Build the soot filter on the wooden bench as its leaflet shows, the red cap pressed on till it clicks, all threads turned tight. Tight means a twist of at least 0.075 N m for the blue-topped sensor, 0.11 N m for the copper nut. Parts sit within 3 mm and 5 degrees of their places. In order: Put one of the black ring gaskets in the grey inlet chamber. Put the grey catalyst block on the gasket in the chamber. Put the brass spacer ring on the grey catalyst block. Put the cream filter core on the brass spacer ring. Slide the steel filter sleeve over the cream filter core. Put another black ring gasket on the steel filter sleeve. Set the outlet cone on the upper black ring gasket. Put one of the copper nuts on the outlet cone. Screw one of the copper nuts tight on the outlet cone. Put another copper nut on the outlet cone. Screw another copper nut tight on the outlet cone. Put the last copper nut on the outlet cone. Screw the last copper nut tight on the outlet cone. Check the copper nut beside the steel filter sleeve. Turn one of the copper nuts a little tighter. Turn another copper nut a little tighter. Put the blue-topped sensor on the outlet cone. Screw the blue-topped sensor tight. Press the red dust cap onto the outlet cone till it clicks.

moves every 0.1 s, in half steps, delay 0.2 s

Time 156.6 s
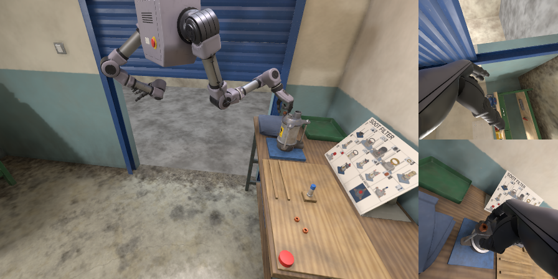C533 R611615504500600500592500462014t516526624i522568626m505544574r489540566l473538559e519587478 L372620575417549474538516409096t515512623i526395624m505394625r484394622l460398603e367559521

R525498553
R480500548i500501500
R454498517t508508500
R447502466t503503500
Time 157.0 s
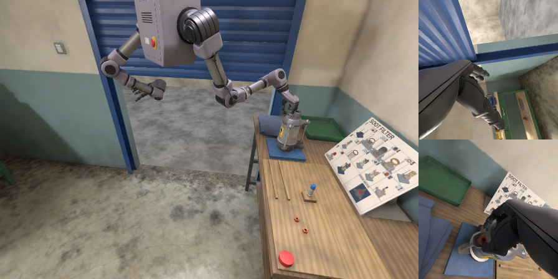C533 R619616508499600500592501462021t508519624i522566625m505544574r489540566l473538559e525583481 L372620575417549474538516409096t515512623i526395624m505394625r484394622l460398603e367559521

R473502443t501501500
R519502453t499499500
R544500479i500496499
R538496496i500499500
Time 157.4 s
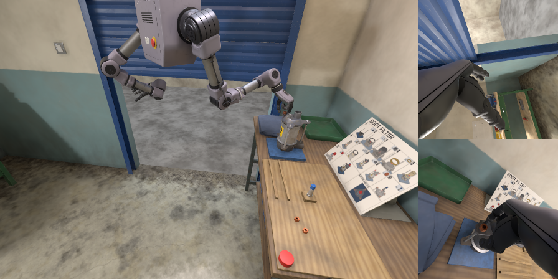C533 R611615504500600500592500462015t516526624i522569626m505544574r489540566l473538559e519587478 L372620575417549474538516409096t515512623i526395624m505394625r484394622l460398603e367559521

hold
hold
hold
R514500531
